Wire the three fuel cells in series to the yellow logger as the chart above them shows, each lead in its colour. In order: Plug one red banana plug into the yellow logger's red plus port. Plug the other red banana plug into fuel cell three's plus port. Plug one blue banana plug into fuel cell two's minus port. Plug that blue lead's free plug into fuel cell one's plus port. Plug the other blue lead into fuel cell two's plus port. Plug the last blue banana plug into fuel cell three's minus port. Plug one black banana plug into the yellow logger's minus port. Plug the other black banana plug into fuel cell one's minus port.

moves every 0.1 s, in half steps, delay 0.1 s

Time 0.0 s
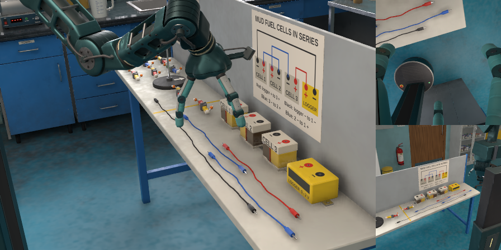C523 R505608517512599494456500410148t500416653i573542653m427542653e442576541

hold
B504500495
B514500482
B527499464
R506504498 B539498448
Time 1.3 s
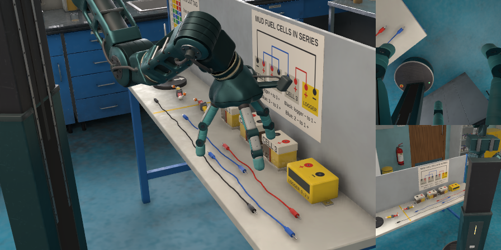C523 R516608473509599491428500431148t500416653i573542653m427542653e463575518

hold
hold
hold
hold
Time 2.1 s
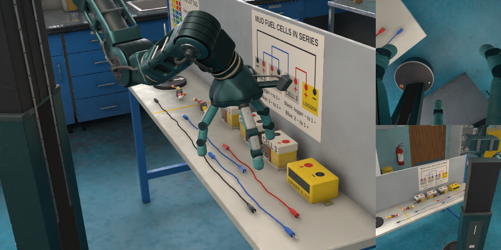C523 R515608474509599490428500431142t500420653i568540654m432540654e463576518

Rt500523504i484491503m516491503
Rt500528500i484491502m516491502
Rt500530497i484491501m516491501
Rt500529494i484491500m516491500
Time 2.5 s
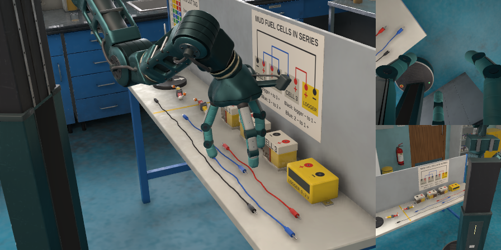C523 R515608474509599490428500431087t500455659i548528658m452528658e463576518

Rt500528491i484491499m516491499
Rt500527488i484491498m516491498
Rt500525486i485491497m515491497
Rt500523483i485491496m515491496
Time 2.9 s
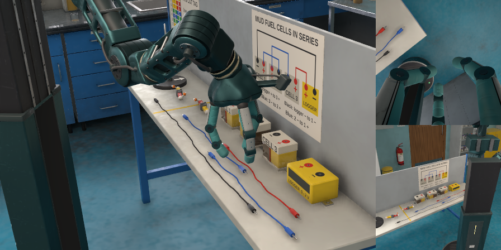C523 R515608474509599490428500431033t500492647i529517657m471517657e463576518

R504500500t500520482i489494496m511494496
R521502496496492500500t500517484
R541506493491484501500t500514486
R561530494484470505500t500512482
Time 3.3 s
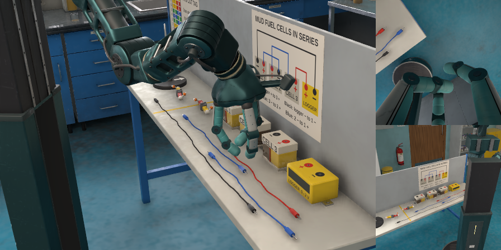C523 R518608473509599489431499428021t500518626i516509653m484509653e464575518

R575554502479456509500t500509488
R570566512477446512500t500504492
R559566521478442514500t500501496
R546560527478440514500t500500497
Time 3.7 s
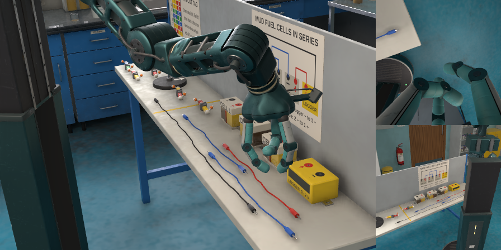C523 R532619474508597478458483411027t500528611i516509652m484509652e474568519

R534550531481442515500t500500496
R524544534484442515500t500500496
R520538535485440514500t500500496
R514530534486440516500t500500496
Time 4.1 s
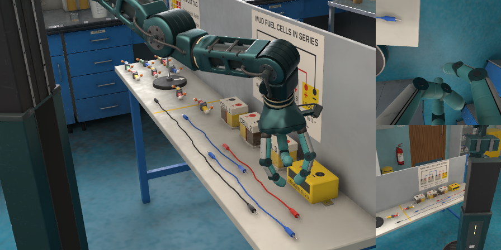C523 R539630480509595469502468405027t500528606i516509652m484509652e483562523

R512524533486442516500
R509520532488442518500t500500499
R506516532487442520500
R505510530487442520500t500500501
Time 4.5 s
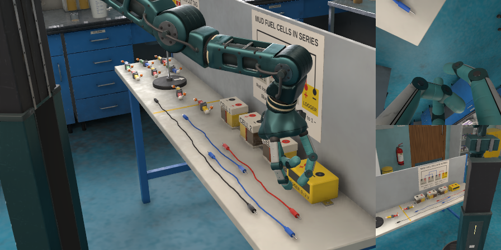C523 R541635487512593464545463419027t500529603i516509652m484509652e488562529

R502510529488442522500t500501502
R501506528488442522500
R501504528488444522500t500501502
R502504529488444522500t500500502
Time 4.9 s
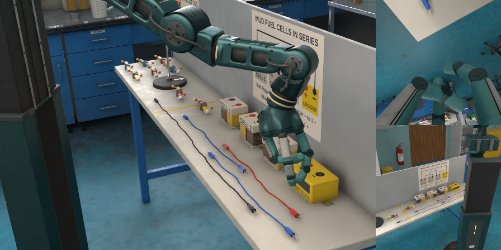C523 R542637493514591462580467450028t500529605i516509652m484509652e491564536

R504504528486444523500
R503504531486444523500
R504504533486442523500
R504504533485442524500
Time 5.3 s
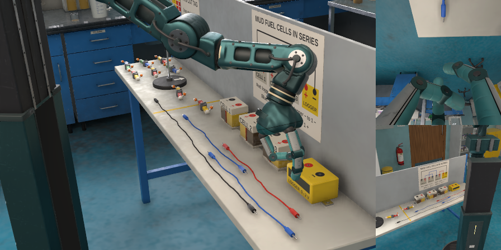C523 R543637499516590459597479490028t500529607i516509652m484509652e491570545

R504504533485444524500
R504504536486444523500
R504504536487444525500
R502504537486444526500
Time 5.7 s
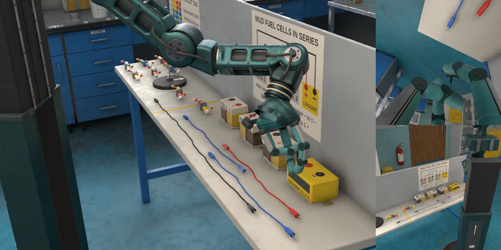C523 R544638506517589457594497533027t500529607i516509652m484509652e488577554

R502506537486444526500
R501506538487444525500
R501506538487444525500
R502506537488444526500
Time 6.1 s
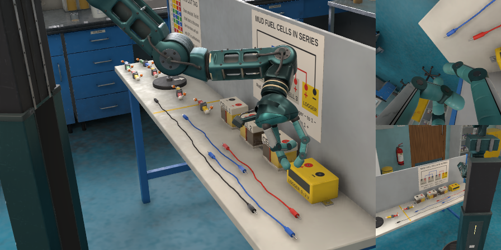C523 R544639514519588457572518567027t500529607i516509652m484509652e483585562

R502506537488444526500
R501506535488444526500
R501508535487444525500
R503508534487446525500
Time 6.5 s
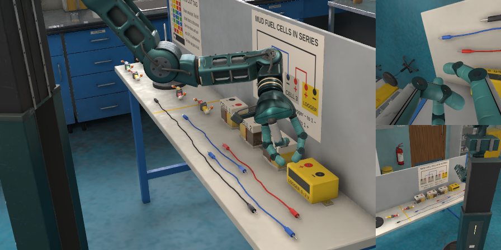C523 R545640522519588457534535587027t500529607i516509652m484509652e475591567

R504508533487444525500
R507508533486444523500
R506508532484446522500
R506510527485454517500
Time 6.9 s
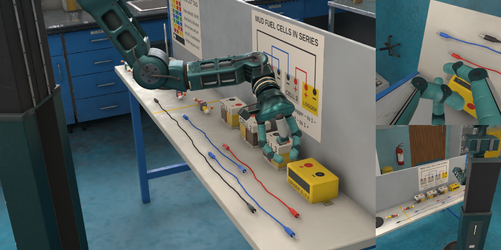C523 R546642529521588456489546588027t500529607i516509652m484509652e467596571

R503514524488462515500
R503518519490470511500
R504520514494478506500
R502516506
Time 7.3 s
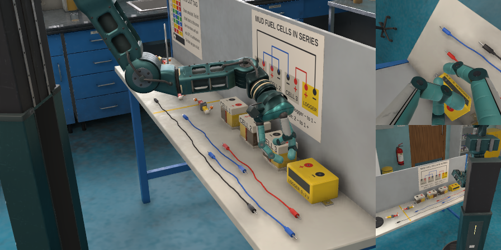C523 R547645534523586454462551577028t500529607i516509652m484509652e462599573

hold
R500500500500500500500
hold
R500500500
R500508500e500508500
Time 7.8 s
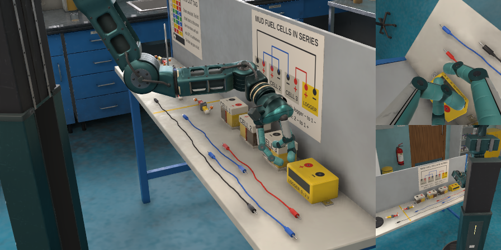C523 R547646534524586455460551576027t500529607i516509652m484509652e461599573

R500522500e500524500
R500538500e500538500
R502550499e500544500
R502556499e502544499
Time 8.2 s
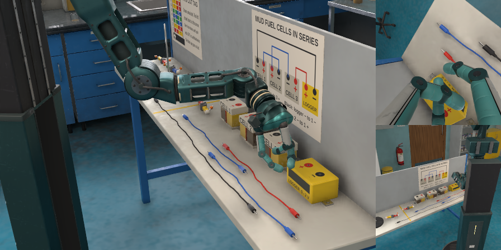C523 R547652534524586455460551576027t500529607i516509652m484509652e461603573

R500552500e500544500
R498546501e500544500
R500542500e498544501
R500540500e500544500
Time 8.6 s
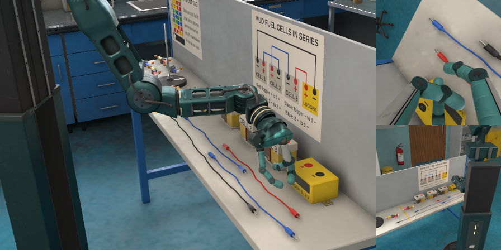C523 R547663534524586455460551576027t500529607i516509652m484509652e461613573

R500540500e500544500
R500534500e498544501
R500520500e497534499
R500506500
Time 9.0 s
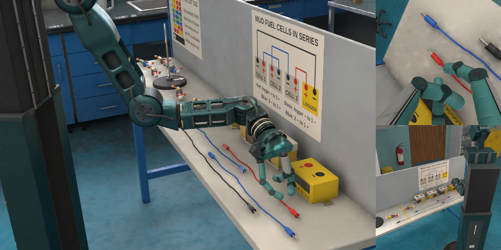C523 R547671534524586455460551576027t500529607i516509652m484509652e461622573

hold
hold
hold
hold
R510504489
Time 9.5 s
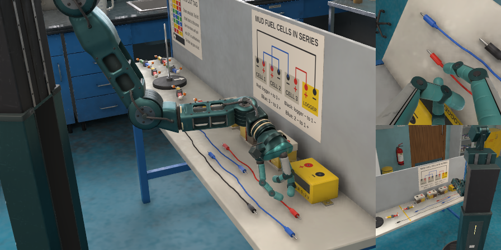C523 R547671534524586455460551576028t500529607i516509652m484509652e461624573

R516508480
R513524480
R507538488498498501500
R503534493
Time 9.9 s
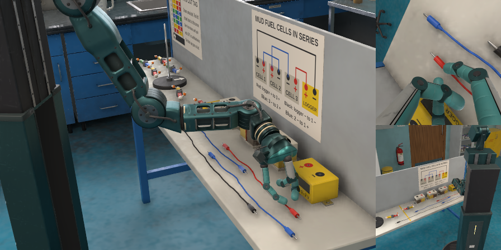C523 R550674531524586455460551576027t500529607i516509652m484509652e463623572

R501522497
R500514500
R498512501
Ri500500501
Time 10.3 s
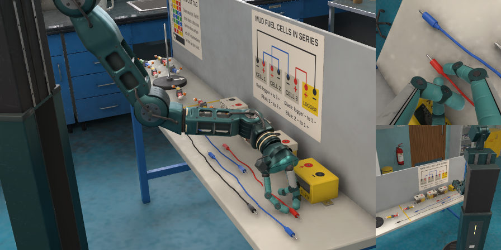C523 R550679530524585454459552575026t500529607i515509652m485509652e465622571

Ri501501502m498501502
Ri502501503m497502503
Ri504503503
Ri506504503m495503503
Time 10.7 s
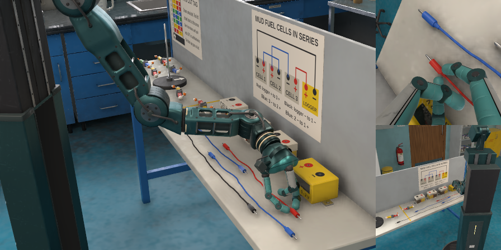C523 R550679530524585454459552575024t500529607i514508652m486508652e465622571

Ri508505503m494504503
hold
hold
R497508499
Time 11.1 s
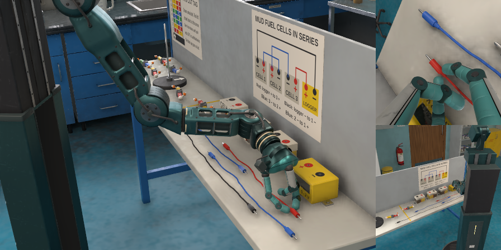C523 R550678530525585454459552575024t500529607i514508652m486508652e465622571

R496506500
R496506500
R496506500
hold
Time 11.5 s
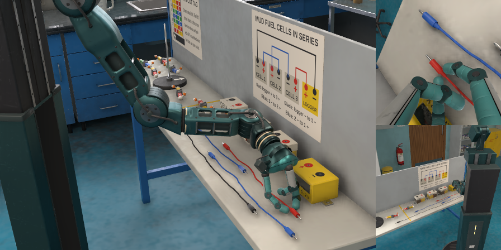C523 R550678530524585454459552575026t500529607i516509653m485509653e465622572

hold
Ri493496500m508496499
Ri486492493m514492493
hold
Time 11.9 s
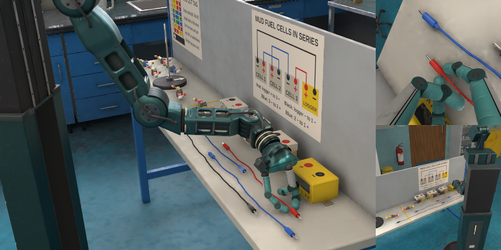C523 R550678530524585454459552575023t500529607i513508653m487507653e465622572

Rm509495494
Ri495498497m504498497
hold
Rt500500497
